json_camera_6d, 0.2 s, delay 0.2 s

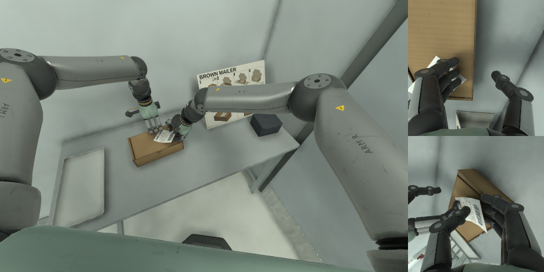R -144 -18 747, -48 31 82, 74 65 19, 22, tips 0 -20 145, 23 18 147, 0 20 147, -23 18 146. L -251 -52 788, 1 63 78, -42 -70 57, 60, tips 0 39 145, 23 -39 147, 0 -38 147, -23 -36 147. Base. Camera 665, 0 -62 -78
{"right": {"position": [-0.144, -0.018, 0.747], "rotation": [0.468, -0.696, 0.544, 0.739, 0.646, 0.191], "gripper": 0.022, "thumb": [0.000, -0.020, 0.145], "index": [0.023, 0.018, 0.147], "middle": [0.000, 0.020, 0.147], "ring": [-0.023, 0.018, 0.146]}, "left": {"position": [-0.251, -0.052, 0.788], "rotation": [-0.907, 0.330, -0.262, -0.421, -0.702, 0.574], "gripper": 0.060, "thumb": [0.000, 0.039, 0.145], "index": [0.023, -0.039, 0.147], "middle": [0.000, -0.038, 0.147], "ring": [-0.023, -0.036, 0.147]}, "base": [0.000, 0.000, 0.000]}

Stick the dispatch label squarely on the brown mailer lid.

{"right": {"position": [-0.151, -0.009, 0.736], "rotation": [0.274, -0.754, 0.597, 0.764, 0.548, 0.342], "gripper": 0.021, "thumb": [0.000, -0.019, 0.145], "index": [0.023, 0.018, 0.147], "middle": [0.000, 0.018, 0.147], "ring": [-0.023, 0.018, 0.146]}, "left": {"position": [-0.252, -0.046, 0.792], "rotation": [-0.909, 0.321, -0.267, -0.417, -0.710, 0.567], "gripper": 0.060, "thumb": [0.000, 0.040, 0.145], "index": [0.023, -0.036, 0.147], "middle": [0.000, -0.038, 0.147], "ring": [-0.023, -0.046, 0.148]}, "base": [0.000, 0.000, 0.000]}
